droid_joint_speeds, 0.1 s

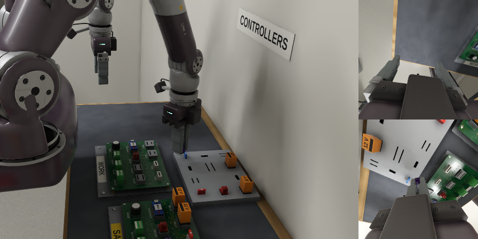R joints -32 33 28 91 -1 28 88, 403 23 66, 1 0 -100, -82 -57 0, 11. L joints 42 1 30 127 -1 22 -41, 245 358 146, -1 0 -100, 0 -100 0, 94. Torso joints 712. Base. Camera 126 -764 540, 29 85 -43, 95 -29 7

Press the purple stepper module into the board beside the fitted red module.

[-0.29, -0.50, 0.32, 0.68, -0.01, -0.48, 1.82, 1.00, 0.00, 0.00, 0.00, 0.00, 0.00, 0.00, 0.00, 0.00, 0.000, 0.000, 0.000, 0.00]
